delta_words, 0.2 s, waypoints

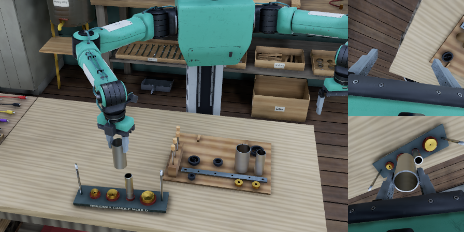R -190 909 1080, 0 100 1, 91 0 -42, 44. L 566 875 1234, 0 100 0, -100 0 -8, 110. Camera 1923, 0 59 81, 100 1 0

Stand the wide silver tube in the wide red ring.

R left 30 down 35 near 16 tipaway 0 close 10 L right 0
